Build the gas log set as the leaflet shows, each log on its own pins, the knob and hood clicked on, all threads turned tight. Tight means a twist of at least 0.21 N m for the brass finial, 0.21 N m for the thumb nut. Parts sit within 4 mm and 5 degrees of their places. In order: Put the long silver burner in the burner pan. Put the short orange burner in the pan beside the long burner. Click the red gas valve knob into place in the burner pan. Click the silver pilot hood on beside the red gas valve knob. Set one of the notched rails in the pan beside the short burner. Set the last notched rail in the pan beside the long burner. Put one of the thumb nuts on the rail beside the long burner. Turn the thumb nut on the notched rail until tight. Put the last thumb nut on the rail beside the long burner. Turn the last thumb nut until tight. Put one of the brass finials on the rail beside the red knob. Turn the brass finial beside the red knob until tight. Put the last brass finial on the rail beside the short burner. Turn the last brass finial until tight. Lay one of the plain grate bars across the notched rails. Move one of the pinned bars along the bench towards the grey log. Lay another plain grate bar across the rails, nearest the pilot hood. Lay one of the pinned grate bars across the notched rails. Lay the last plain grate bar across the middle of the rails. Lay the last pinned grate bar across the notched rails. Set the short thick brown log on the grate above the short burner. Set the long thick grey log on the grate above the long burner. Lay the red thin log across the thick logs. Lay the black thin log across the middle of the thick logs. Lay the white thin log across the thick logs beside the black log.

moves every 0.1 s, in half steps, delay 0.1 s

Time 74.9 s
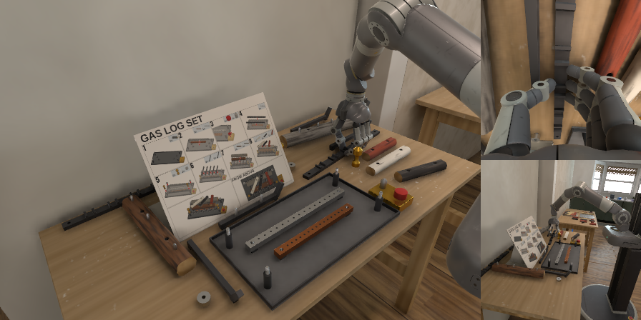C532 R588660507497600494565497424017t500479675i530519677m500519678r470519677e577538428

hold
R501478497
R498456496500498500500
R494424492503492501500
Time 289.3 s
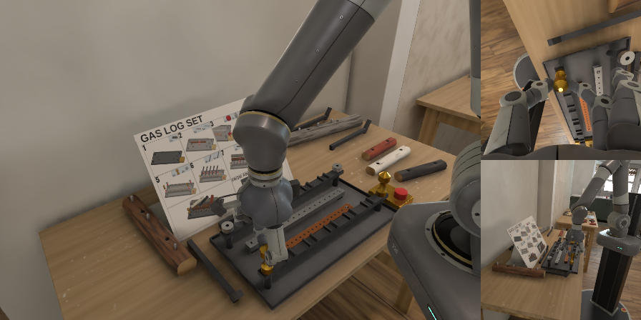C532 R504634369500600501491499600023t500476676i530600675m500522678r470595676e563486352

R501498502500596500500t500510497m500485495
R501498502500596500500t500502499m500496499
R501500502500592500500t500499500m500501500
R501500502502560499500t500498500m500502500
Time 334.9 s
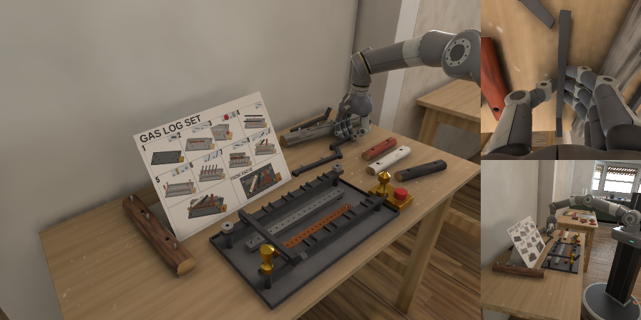C532 R596659528497600506441494581007t500484675i530514678m500514678r470514678e626561434

R489460468500514500500
R482454445498524501500t500537477
R475450424498534501500
R471450408497542499500
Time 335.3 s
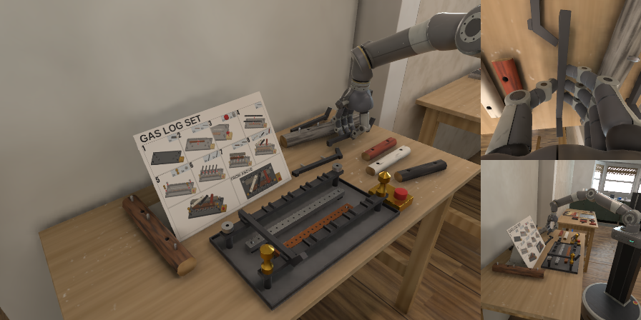C532 R593652519497600506453494588007t500484675i530514678m500514678r470514678e627549430

R466448397497548499500
R465448393497550499500
R466446391497550499500
R465446389497550499500
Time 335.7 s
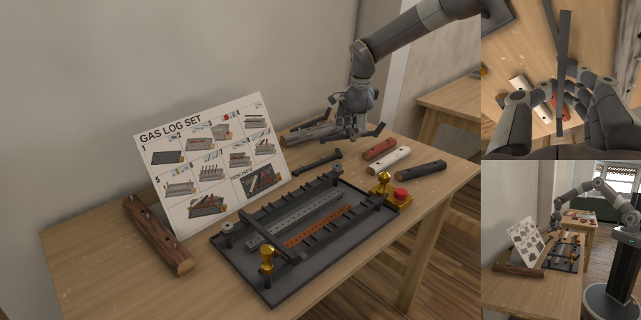C532 R584639493499600506493494600007t500484675i530514678m500514678r470514678e623520413

R463446390497550499500e478428427
R464448392497552499500e480436426
R464448392497552499500e479440422
R461448391497550499500e480446420
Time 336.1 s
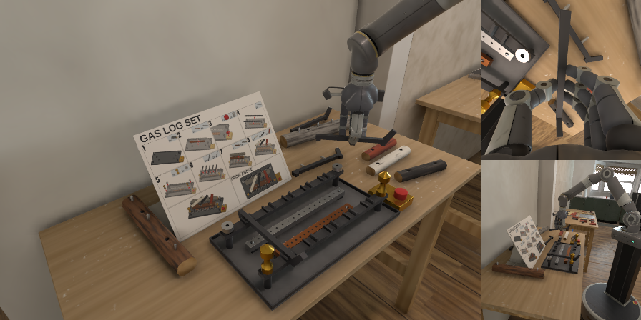C532 R577628469501600505532495594007t500484675i530514678m500514678r470514678e618504395

R461452391498550496500e484454420
R461460391498552496500
R463478394499550498500
R466500402499546498500
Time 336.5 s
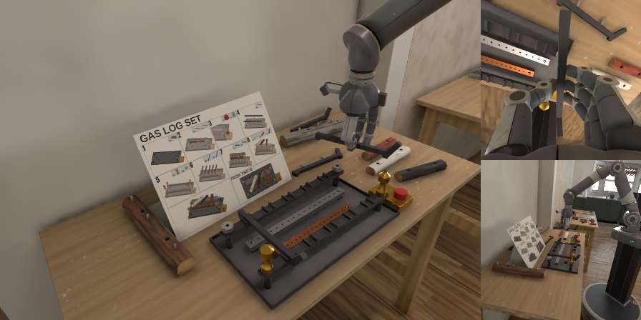C532 R569621445504600505566494575007t500484675i530514678m500514678r470514678e616494378

R475536428499534498500
R483566455499522498500
R491576473498514501500
R492566482500508500500
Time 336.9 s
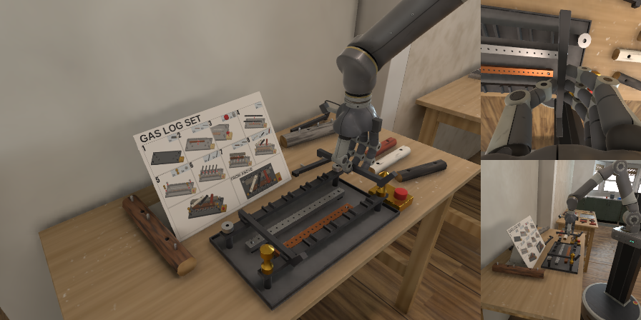C532 R565633433505600504579493560007t500484675i530514678m500514678r470514678e610496377

R496548486500504500500
R497530493500502500500e491512519
R502512499
R502502499
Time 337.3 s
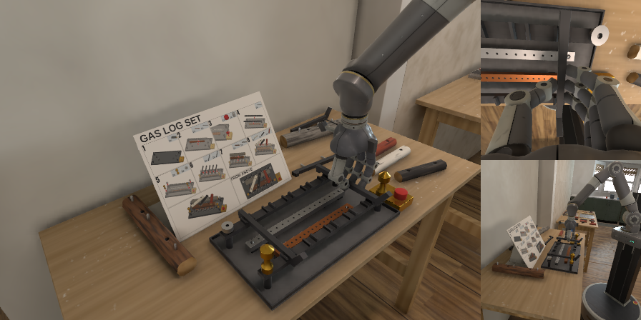C532 R564641431506600504581493558007t500484675i530514678m500514678r470514678e607499381

hold
hold
hold
R499500503499500498500
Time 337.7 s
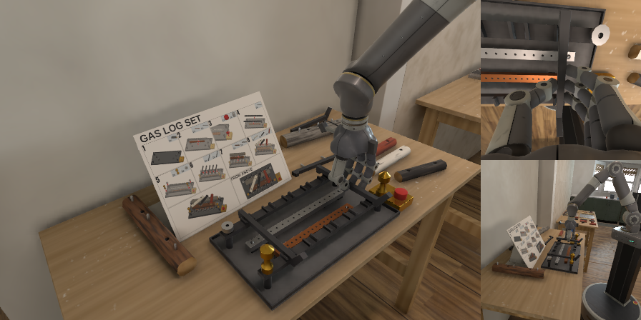C532 R564641431506600504581493559007t500484675i530514678m500514678r470514678e607499381

R497504503
R495508504498500496500
R495508504
R497508503
